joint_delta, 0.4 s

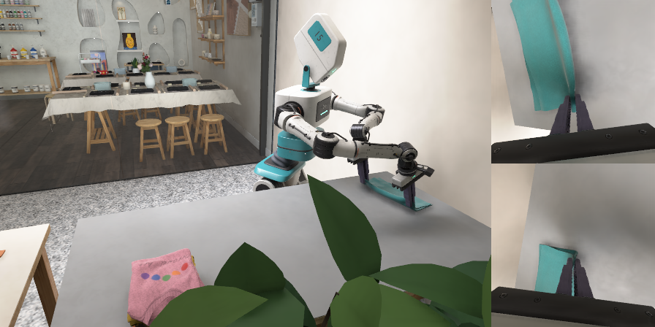R joints 81 39 -86 72 94 -67 62, 611 -192 816, 19 31 -93, -48 -80 -36, 5. L joints 83 -5 -92 89 73 -100 58, 397 -58 814, 19 19 -96, -56 -79 -27, 12. Torso joints 290. Base. Camera 641 -1549 1478, -48 79 -38, 85 52 0

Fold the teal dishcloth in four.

R471572512573496548522495 L494467485487489491522495
